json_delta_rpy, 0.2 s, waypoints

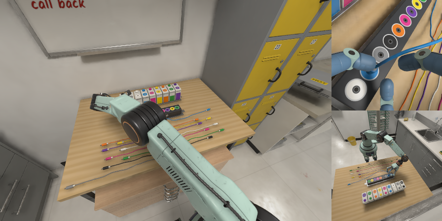R 619 148 102, 18 -76 -63, -97 -23 -1, 30, tips 0 -23 132, 20 12 133, -20 11 133. Base. Camera 49 185 646, 68 -23 -70, -32 -95 0

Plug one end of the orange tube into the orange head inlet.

{"arm": {"position": {"x": -11.0, "y": -22.1, "z": 19.7}, "rotation": {"roll": 6.4, "pitch": -5.7, "yaw": -10.1}, "thumb": {"thumb_x": 0.0, "thumb_y": -0.2, "thumb_z": -0.2}, "index": {"index_x": -0.7, "index_y": -0.9, "index_z": 0.0}, "middle": {"middle_x": 0.4, "middle_y": -0.1, "middle_z": -0.6}}, "base": {"forward": -0.1, "left": 0.0, "turn_left": 0.0}}
